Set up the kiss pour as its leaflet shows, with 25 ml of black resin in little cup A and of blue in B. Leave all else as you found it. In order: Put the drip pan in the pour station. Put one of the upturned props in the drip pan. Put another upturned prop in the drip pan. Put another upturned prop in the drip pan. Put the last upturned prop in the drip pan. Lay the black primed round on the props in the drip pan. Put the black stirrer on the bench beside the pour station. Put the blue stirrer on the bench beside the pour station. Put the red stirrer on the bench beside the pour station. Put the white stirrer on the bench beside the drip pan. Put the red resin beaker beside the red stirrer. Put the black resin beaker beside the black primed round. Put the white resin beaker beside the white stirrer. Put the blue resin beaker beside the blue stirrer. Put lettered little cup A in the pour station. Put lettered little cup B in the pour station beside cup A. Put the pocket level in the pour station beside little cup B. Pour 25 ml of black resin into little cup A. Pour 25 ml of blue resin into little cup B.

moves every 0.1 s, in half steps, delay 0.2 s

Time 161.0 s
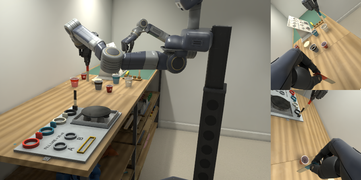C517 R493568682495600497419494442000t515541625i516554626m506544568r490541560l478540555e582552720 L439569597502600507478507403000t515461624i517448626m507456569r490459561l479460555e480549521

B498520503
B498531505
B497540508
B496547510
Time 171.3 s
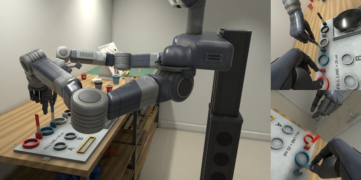C517 R412601522498600494468494406000t515540625i516553626m506544568r490541560l478540555e490561577 L420592479500600500526500403010t515471624i515436626m507456574r490460566l478461560e476560400

hold
hold
R502498501
R503498503
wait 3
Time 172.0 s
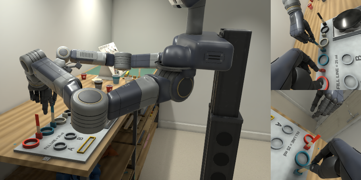C517 R412601523498600494467494406000t515540625i516553626m506544568r490541560l478540555e490561578 L420592479500600500526500403010t515471624i515436626m507456574r490460566l478461560e476560400

R504516499498504500500
R506530499
R504522501500504502500
R502506500500502502500
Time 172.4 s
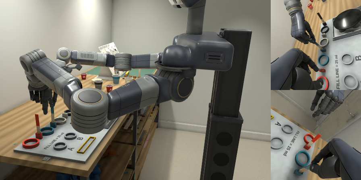C517 R412604522498600494466493406000t515540625i516553626m506544568r490541560l478540555e491562578 L420592479500600500526500403010t515471624i515436626m507456574r490460566l478461560e476560400

R504502501
hold
Rt501505499i501496499
Rt500502500i500499500
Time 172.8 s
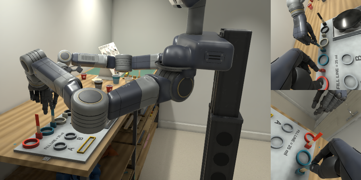C517 R412605522497600494465493407000t515540625i516553626m506544568r490541560l478540555e491564579 L420592479500600500526500403010t515471624i515436626m507456574r490460566l478461560e476560400

Rt500499500i500501500
Rt500497500i500501500
Rt500496500i499504500
Rt500496500i499506500
Rt500489499i498517500m500500503r500500502l500500502
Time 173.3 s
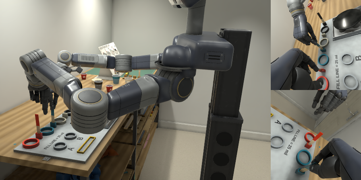C517 R412606522497600494465493407000t515538625i517553626m506544568r490541560l478540555e491564579 L420592479500600500526500403010t515471624i515436626m507456574r490460566l478461560e476560400

Rt500489499i498516499m500500504r500498503
Rt500492499i499511499m500500505r500499505
Ri500504499m500500502r500499503l500500502
Rm500500502r500500502
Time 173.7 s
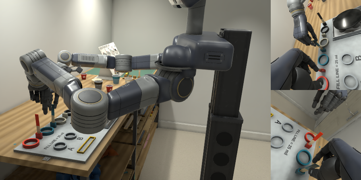C517 R412606522497600494465493407012t515528625i515565626m506544571r490540562l478540556e491564579 L420592479500600500526500403010t515471624i515436626m507456574r490460566l478461560e476560400

Rr500500501l500500502
Rr500500501
Rl501499502
R502494501
R502468501
R506442507500498500500
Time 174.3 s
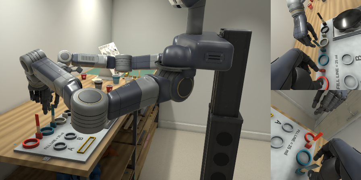C517 R412606522497600494465493407015t515526624i515567625m506544574r490540566l478539559e491564579 L420592479500600500526500403010t515471624i515436626m507456574r490460566l478461560e476560400

R520438532502490500500e499462513
R534448562504484499500
R543466580504482499500
R547482587504482499500
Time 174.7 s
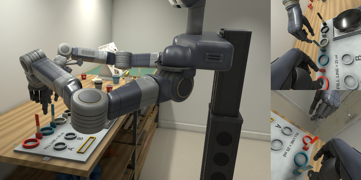C517 R415595527498600495470495405015t515526624i515567625m506544574r490540566l479539560e493557583 L420592479500600500526500403010t515471624i515436626m507456574r490460566l478461560e476560400

R547494591503482497500e530494544
R547498591503484497500
R549500589504486499500
R546502585504488499500
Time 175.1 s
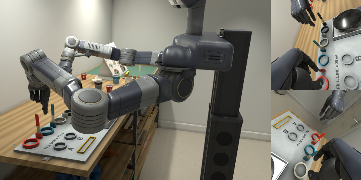C517 R424592546499600498483497402015t515526624i515567625m506544574r490540566l479539560e500556594 L420592479500600500526500403010t515471624i515436626m507456574r490460566l478461560e476560400

R539500575503490497500
R531498556501494498500
R518500531
hold
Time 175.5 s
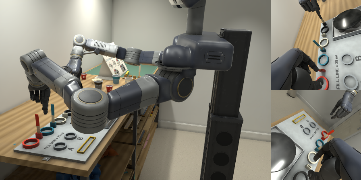C517 R432592562500600500490500400015t515526624i515567625m506544574r490540566l479539560e505558600 L420592479500600500526500403010t515471624i515436626m507456574r490460566l478461560e476560400

hold
hold
hold
hold
